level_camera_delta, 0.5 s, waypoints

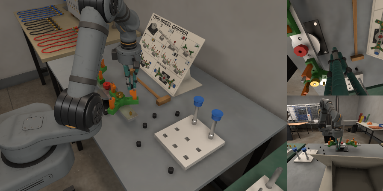R -60 590 810, 0 100 1, 45 -1 89, 16. Base. Camera 1523, 0 63 78, 100 0 0

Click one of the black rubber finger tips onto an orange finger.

R396410528499500500491 B500500500
